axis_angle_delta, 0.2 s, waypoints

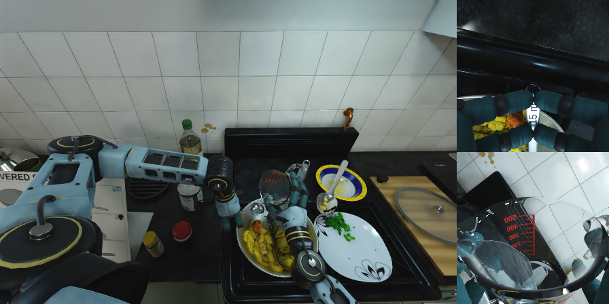R 524 105 190, 81 58 3, 29 -46 84, 107, tips 19 -60 130, 19 63 130, -19 54 132, -19 -52 132. L 395 211 109, 12 -10 -99, 70 71 1, 0, tips 19 8 107, 19 -7 107, -19 -7 107, -19 8 107. Base. Head 33 41. Camera 125 48 662, 63 41 -66, 54 -84 0

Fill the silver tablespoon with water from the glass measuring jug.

right position: 0.0 0.0 0.1; rotation: 0.87 -0.49 0.00 0.2; gripper: 9.3; thumb: 0.0 3.3 0.2; index: 0.0 -5.0 0.0; middle: 0.0 -4.2 -0.3; ring: 0.0 4.1 -0.3
left position: -0.1 0.0 0.0; thumb: 0.0 -0.1 -0.1; index: 0.0 0.1 -0.1; middle: 0.0 0.1 -0.1; ring: 0.0 0.0 -0.1
base: 0.1 -0.1 0.0
head: -0.1 0.0
